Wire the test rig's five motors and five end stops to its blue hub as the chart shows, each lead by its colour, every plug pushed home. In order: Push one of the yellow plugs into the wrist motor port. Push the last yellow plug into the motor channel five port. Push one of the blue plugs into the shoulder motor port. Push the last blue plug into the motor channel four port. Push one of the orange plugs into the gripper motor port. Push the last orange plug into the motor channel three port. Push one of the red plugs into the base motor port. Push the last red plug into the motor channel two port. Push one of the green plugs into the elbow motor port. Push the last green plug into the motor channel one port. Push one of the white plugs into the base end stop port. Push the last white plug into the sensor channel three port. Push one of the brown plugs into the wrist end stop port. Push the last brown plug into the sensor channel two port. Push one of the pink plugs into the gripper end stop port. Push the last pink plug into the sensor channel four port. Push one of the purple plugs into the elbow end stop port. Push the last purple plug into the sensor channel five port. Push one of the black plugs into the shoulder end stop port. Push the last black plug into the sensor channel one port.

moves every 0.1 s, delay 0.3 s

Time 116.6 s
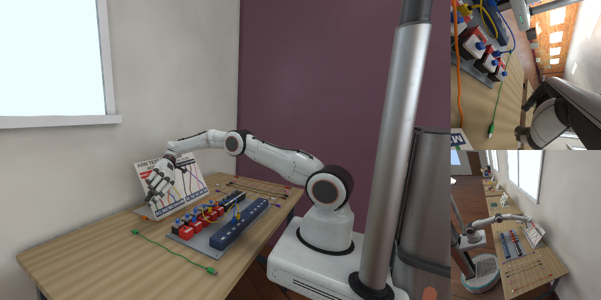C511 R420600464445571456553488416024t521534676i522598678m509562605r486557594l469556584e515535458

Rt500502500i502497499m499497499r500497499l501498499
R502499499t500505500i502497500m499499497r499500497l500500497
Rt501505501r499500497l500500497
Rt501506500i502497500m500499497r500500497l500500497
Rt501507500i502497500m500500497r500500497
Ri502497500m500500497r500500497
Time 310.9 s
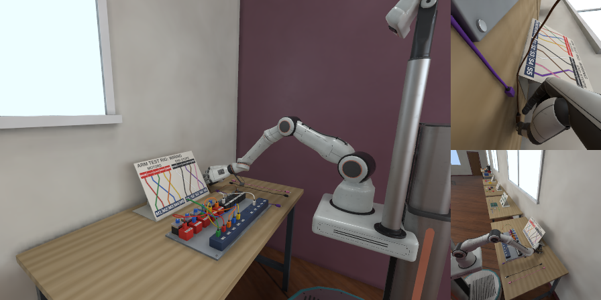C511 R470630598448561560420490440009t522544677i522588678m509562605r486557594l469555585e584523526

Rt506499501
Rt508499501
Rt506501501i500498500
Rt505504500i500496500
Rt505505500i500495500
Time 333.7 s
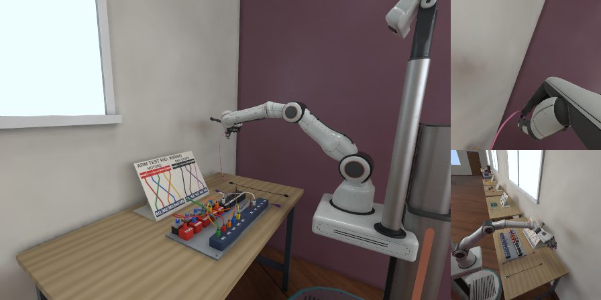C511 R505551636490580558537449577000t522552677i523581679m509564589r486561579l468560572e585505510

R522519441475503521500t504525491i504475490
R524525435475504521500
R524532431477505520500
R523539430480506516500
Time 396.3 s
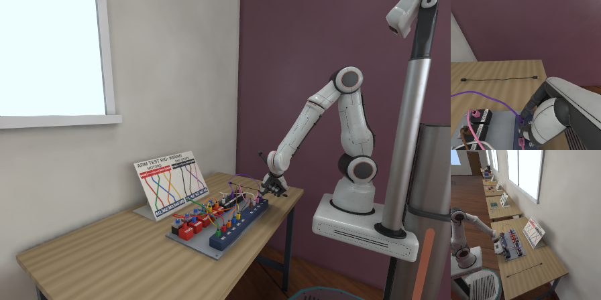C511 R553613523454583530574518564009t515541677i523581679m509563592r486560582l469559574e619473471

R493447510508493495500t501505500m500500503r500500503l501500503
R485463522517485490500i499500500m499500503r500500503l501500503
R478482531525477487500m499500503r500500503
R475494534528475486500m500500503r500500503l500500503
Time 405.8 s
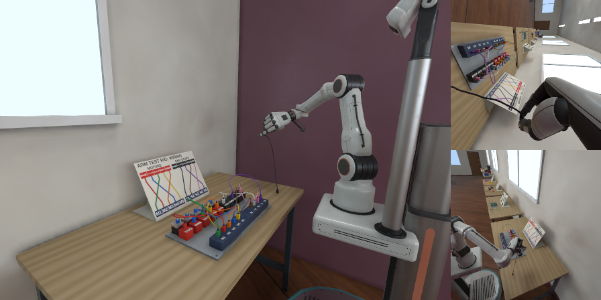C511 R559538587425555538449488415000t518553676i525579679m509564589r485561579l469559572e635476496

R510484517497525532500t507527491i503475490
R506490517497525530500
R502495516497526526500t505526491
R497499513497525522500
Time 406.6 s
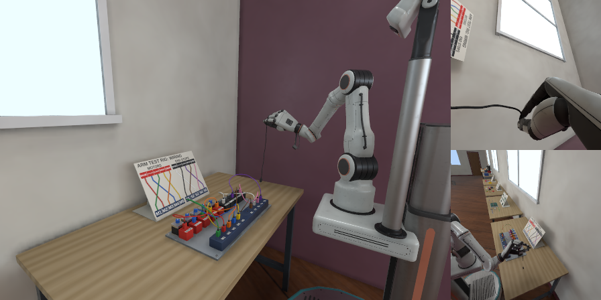C511 R567523602446502584435435460000t520552677i523579679m509564589r485561579l469559572e638473485

R480503510496523511500
R477503511495523510500
R474503512493524509500
R474503512491524510500
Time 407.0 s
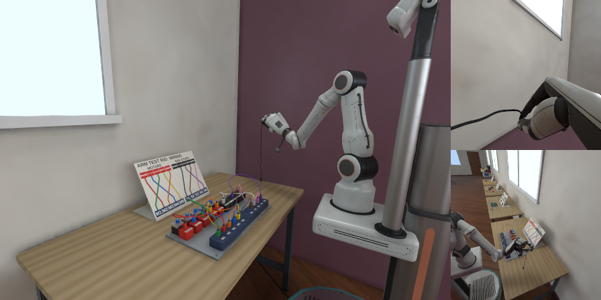C511 R562523608477498597441421484000t520552677i523579679m509564589r485561579l469559572e632473486

R473504511489524511500
R473504512487523512500t504526490
R475505511483522514500
R477505510480522516500
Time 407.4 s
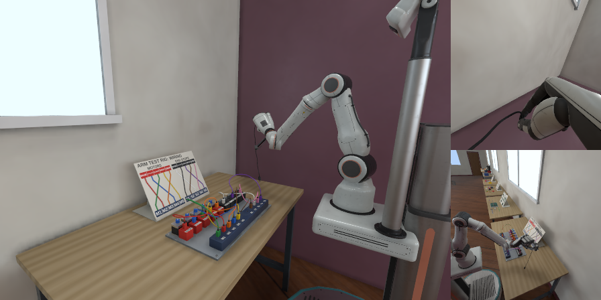C511 R554525615511508599454412513000t520552677i523579679m509564589r485561579l469559572e620476490

R479506509478521519500
R481509508475519521500
R484510506473516522500
R487510503472512523500
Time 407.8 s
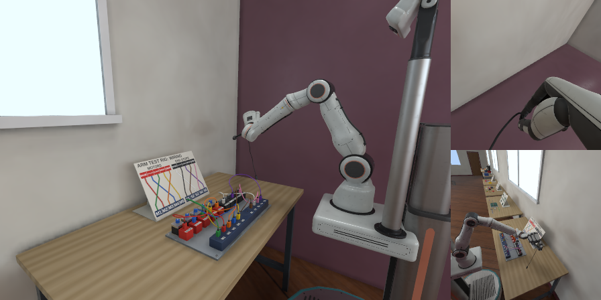C511 R545529620537538585485412546000t519552677i523579679m509564589r485561579l469559572e606482494

R488510501472508524500
R491509498475504521500
R493507497478502518500
R495504497485501512500
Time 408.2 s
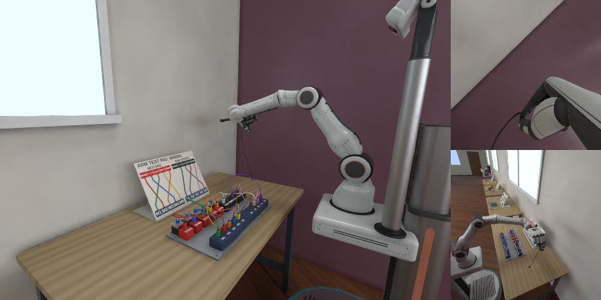C511 R538536621532578553526439575000t519552677i523579679m509564589r485561579l469559572e596489499

R497502497492500507500
R498504494t505522493i504478492
R499507491t504515495i503485495
R497514484500499501500t503513496i502488496
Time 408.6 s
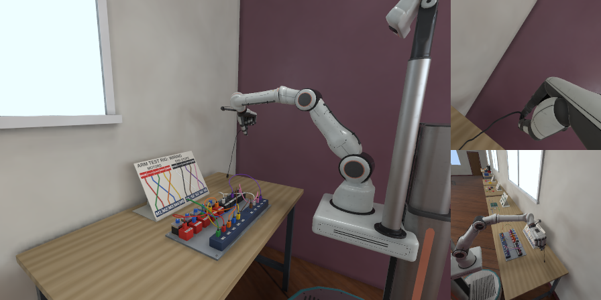C511 R534540619514594530539467586000t519552677i523579679m509564589r485561579l469559572e597491503

R496521477500500503500t503514496
R496527469498501507500
R496528463497502512500t503515496i502486496
R496526455495502518500t503518495i502483495
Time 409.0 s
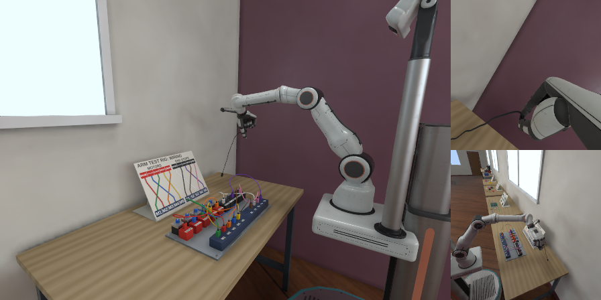C511 R532545613510596528540471587000t519552677i523580679m509564589r485561579l469559572e598489501

R496521449492503523500t503520493i503481493
R495519442491504528500t504522493i504478492
R493522437491505529500t505524492i505476491
R491528431491506528500t505526491i504474490
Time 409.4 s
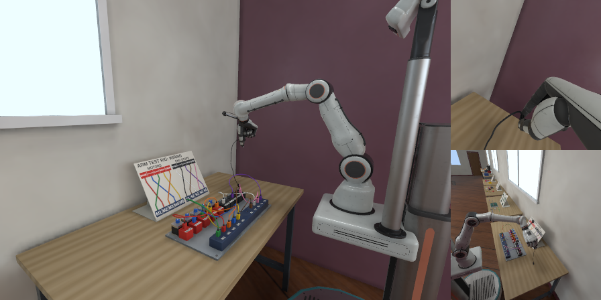C511 R527557596489596524548484586000t519552677i522580680m509564589r485561579l469559572e604482493

R489535427492507527500
R488539427494508522500
R487538430496507516500i505474490
R486528438498506509500
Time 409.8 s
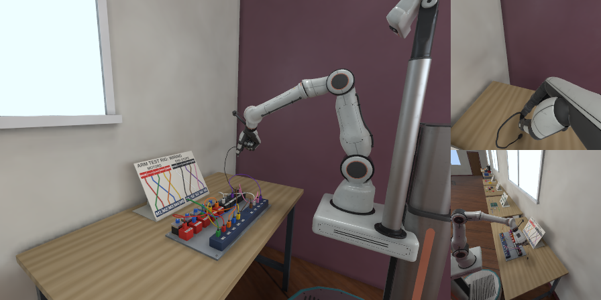C511 R520568568450585519555514582000t517553677i522580679m509564589r485561579l469559572e619474480

R486517445501506503500
R486508454504505496500
R486505460506503491500
R484509467509502485500
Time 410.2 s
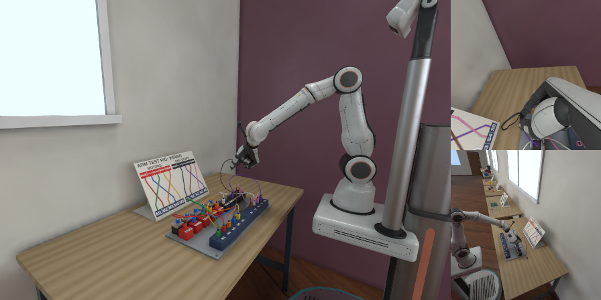C511 R513581539436573524560528575000t517553676i525580680m509564589r485561579l469559572e621473473

R484517473511502481500t507525491
R488531481508501486500
R495541490
R501545496500499499500
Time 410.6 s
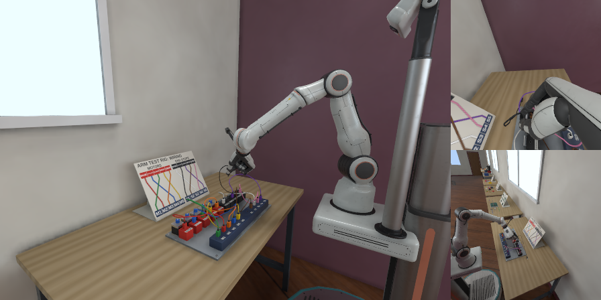C511 R508584525447577534567513573000t517553676i525580680m509564589r485561579l469559572e608477470

R504543498
R506536498
R507527497t508525491
R506514498
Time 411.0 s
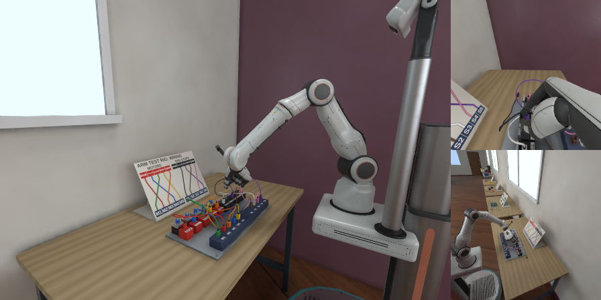C511 R505604520458581540568499573000t517553676i525580680m509564589r485561579l469559572e591485467

Rt508522492i501477491
Rt508524491i502475490
Rt507517494i501482493
Rt507512497i501487496
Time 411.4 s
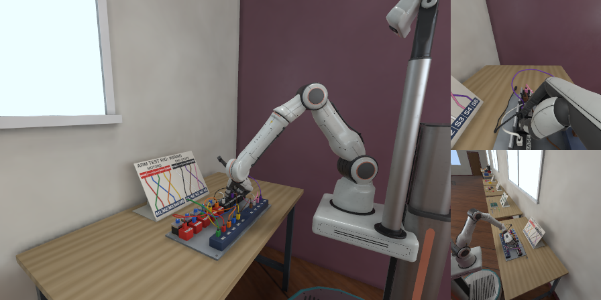C511 R507614518458581540568499573000t518553676i525580680m509564589r485561579l469559572e585489467

Rt506513496
R501499501
R501500502t503514496i502487496
hold
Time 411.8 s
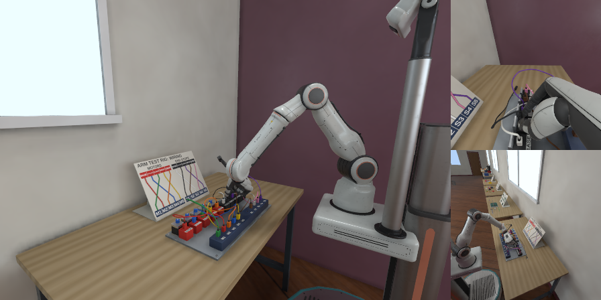C511 R507614518458581540568499573000t520552677i523580679m509564589r485561579l469559572e586489467

hold
hold
Rt502514496
hold
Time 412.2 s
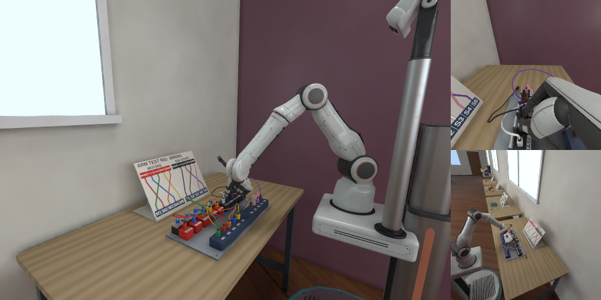C511 R507614519458581540568499573000t521552677i523581680m509564589r485561579l469559572e585489467

hold
hold
hold
R502500500t501513496
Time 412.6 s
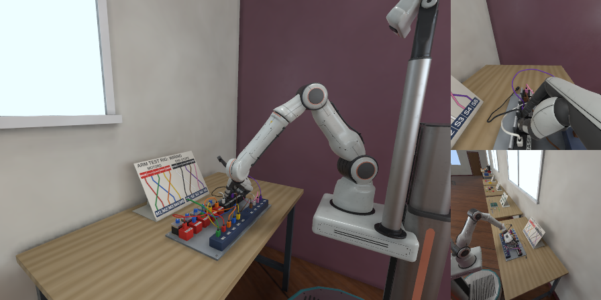C511 R507614519458581540568499573000t521552677i523581680m509564589r485561579l469559572e585489467

R502502500500500501500
R502503500
R502504500
R501503500
R501502500
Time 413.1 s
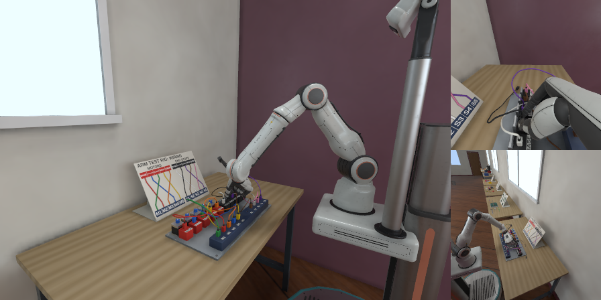C511 R507615519457581540568500573000t520552677i523581680m509564589r485561579l469559572e585489467

R501502501
R501502501499500500500
R501502500t502516495i502483494
Rt503518494i503481493r500501500
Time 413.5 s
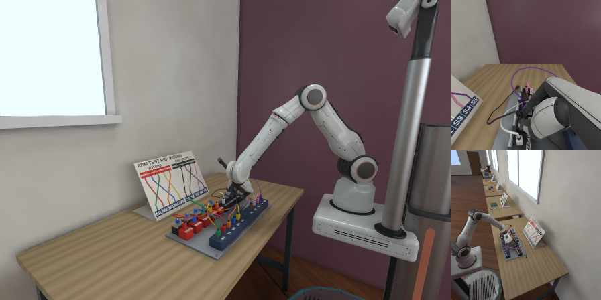C511 R507616519457581540568500573000t519552677i523581680m509564589r485561579l469559572e584490467

Rt503520493i504479492
Rt503523492i504477492
Rt504525491i504475491
Rt504526491i504474490
